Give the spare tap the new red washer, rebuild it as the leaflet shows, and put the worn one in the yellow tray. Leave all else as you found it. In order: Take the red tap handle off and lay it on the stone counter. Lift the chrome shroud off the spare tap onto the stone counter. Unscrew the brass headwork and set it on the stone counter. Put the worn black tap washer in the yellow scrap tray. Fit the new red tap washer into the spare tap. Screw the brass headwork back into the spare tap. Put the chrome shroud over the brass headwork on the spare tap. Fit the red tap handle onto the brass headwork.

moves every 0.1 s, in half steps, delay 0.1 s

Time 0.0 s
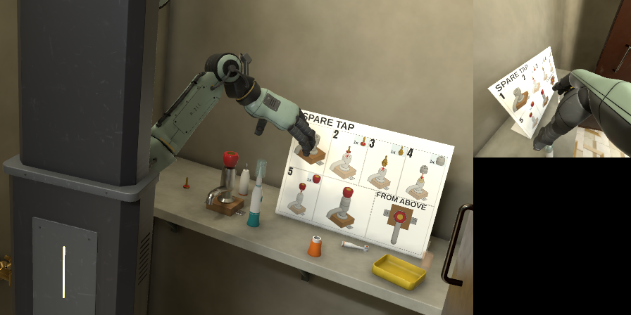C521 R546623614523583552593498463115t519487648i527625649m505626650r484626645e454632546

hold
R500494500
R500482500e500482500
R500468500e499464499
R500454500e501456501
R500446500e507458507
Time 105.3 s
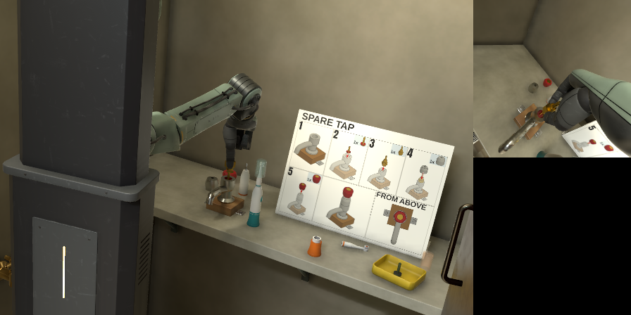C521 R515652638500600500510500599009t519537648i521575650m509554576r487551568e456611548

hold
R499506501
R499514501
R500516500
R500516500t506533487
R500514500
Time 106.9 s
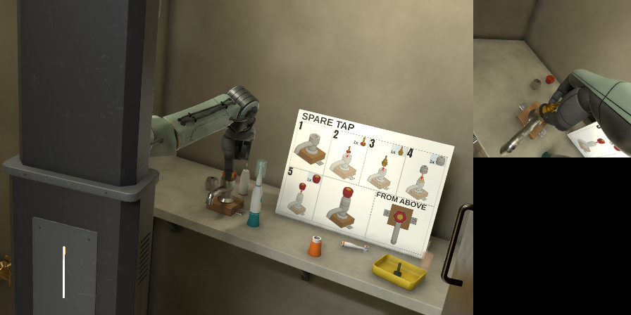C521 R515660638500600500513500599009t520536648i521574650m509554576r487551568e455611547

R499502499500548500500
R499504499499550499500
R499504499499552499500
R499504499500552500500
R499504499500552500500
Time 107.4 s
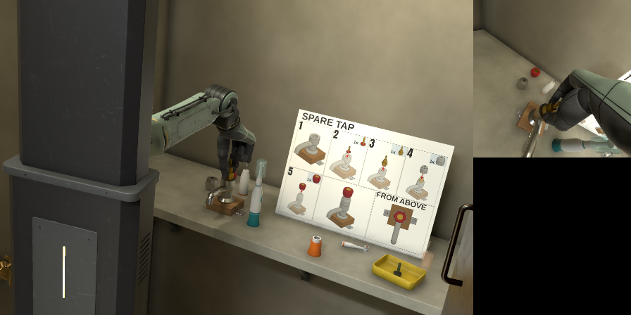C521 R515660638500600501559500581009t519536648i521574650m509554576r487551568e451610540

R499504499500552500500
R499504499499552501500
R497504497497554500500
R497504497497556500500
R497504497499560501500
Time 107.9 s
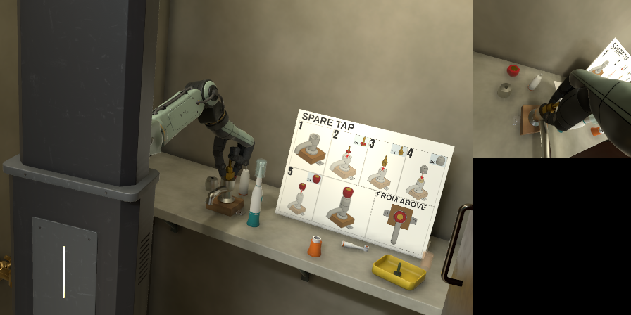C521 R515660638500600501588500547009t520536648i521574650m509554576r487551568e453610541

R497504497499566501500
R497504497497570500500
R496504499497576500500
R496504499499582501500
R496504499499572501500
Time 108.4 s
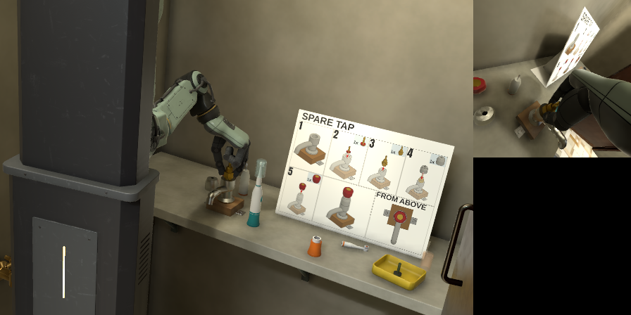C521 R515660637501600501598500483009t520536648i521574650m509554576r487551568e459611553

R496504499497552503500
R496502499497530503500
hold
hold
R499498499500500500500
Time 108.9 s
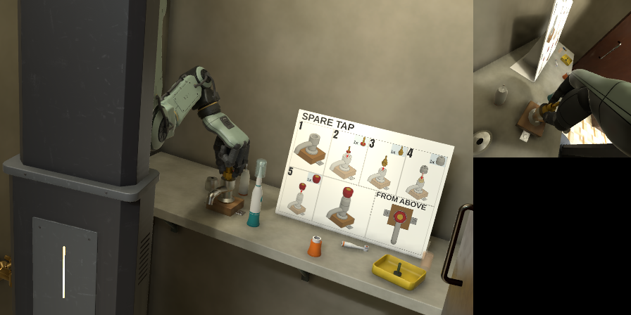C521 R514660637500600501587500451009t521536648i521574650m509554576r487551568e462609565

hold
hold
hold
R500498500500500500500
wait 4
R499502499t502517495i503483494
R496504499499498501500t500501500i500499500
R496502499499496501500t500499500i500501500
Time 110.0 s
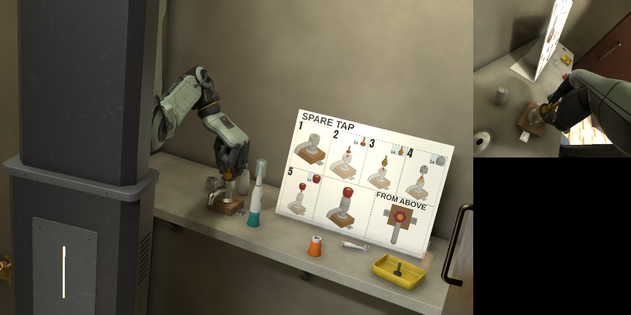C521 R514660637501600501587500451009t521536648i521574650m509554576r487551568e462609565

R499502499
R499502499499498501500t500499500i500500499
R500500500499494501500t500499500
R500498500500478500500t500495500i500504500m500500501r500500501
R501498499500458500500t499492500i499508500m500501504r500498505
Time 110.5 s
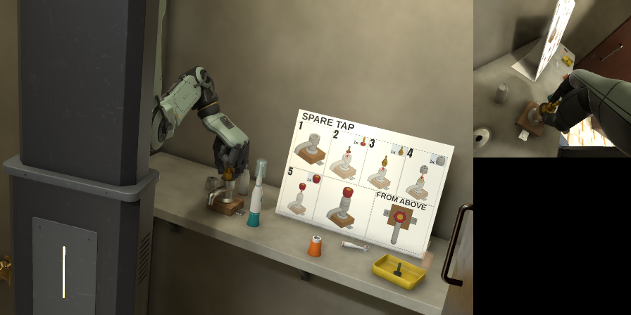C521 R514660637500600499589500455013t521534648i521578650m509554576r487551568e462609565

R501498499501438501500t499494500i499509500m500499507r500499506
R501500499503424500500i499505500m499500507r500499506
R500500500501424499500i500501500m499500507r500499506
R501500501501428499500i500499500m500499506r500499505
R501500501503432500500m500499505r500499504
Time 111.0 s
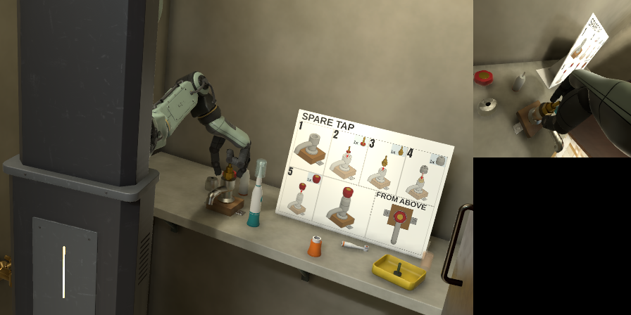C521 R514660637499600499599501510024t520527648i520586650m508554584r487550575e458611549

R501500501503440500500m500500502
R501498501501446499500m500500502
R500498500501448499500r500500501
R500500500501450501500
R501502501501450501500
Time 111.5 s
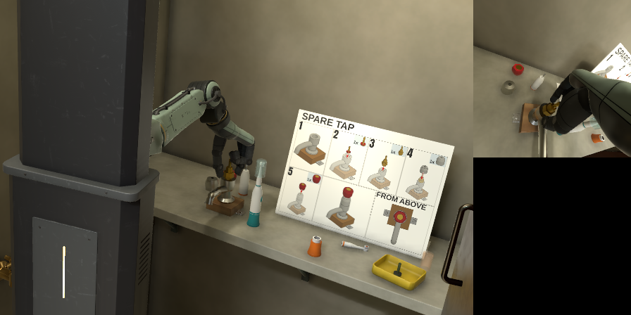C521 R515660637500600499578501563023t520527648i520586650m508552589r487549579e453610540

R501500501503450500500
R501498501501450499500
R500498500500448500500
R500500500500448500500
R500502500500448500500m499500500
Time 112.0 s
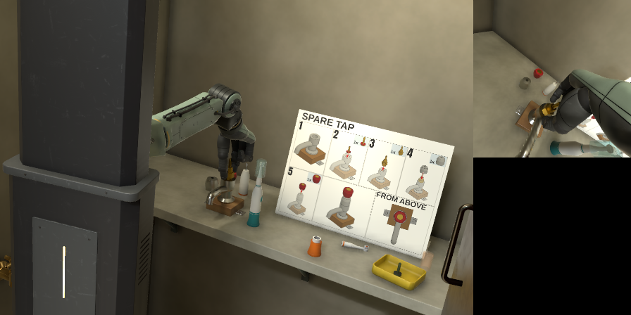C521 R515660638500600500540500592023t520527648i520586650m508552590r487549580e452610543

R500500500500442500500
R500500500499438501500
R500500503499434501500
R500500503499426501500
R500500500499418501500
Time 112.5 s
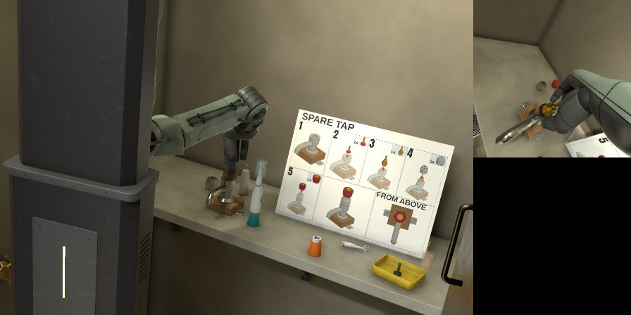C521 R514660638501600500477500597023t520527648i520586650m507552590r487549580e463610555

R500500500499412501500
R499500501499410501500m501500500
R499500501499424501500
R499500499497442500500
R499500499497466500500
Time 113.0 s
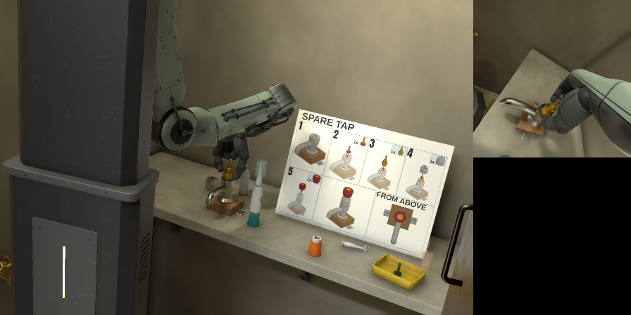C521 R514660638500600501419500559023t520527648i520586650m508552590r487549580e478607567

hold
hold
Ri500499500
R500500500500502500500t499504500i500496500
R500500500500504500500i500495500
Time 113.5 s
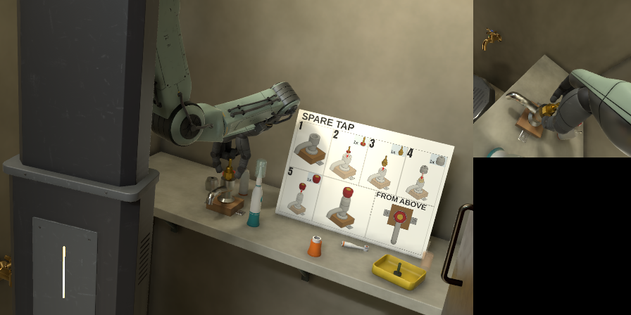C521 R514660638500600500411500546023t520527648i520585650m508552590r487549580e480606571

Rt500504500i501495500
R500500500500502500500t500504500i500495500
R500500500500504500500i500495500
Rt500504500i500495500
R500500500500502500500t500499500i501495500
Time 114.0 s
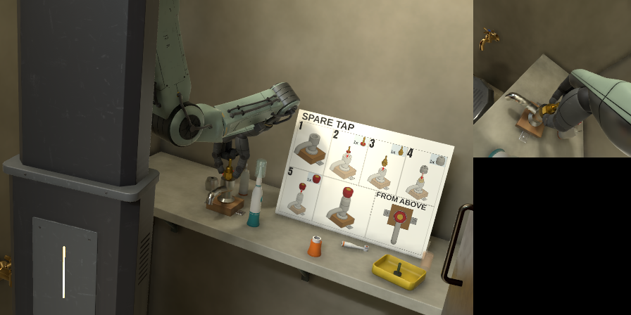C521 R514660638500600500413500549014t519532649i520578650m508552590r487549580e480606570

R500500500500502500500i501495500
R500500500500506500500t501507498i501494498
R500500500500522500500t502522494i503480493m500500497r500500497
R501500499500542500500t504534488i506469486m500499496r500500496
R501500499500564500500t504536486i506466484
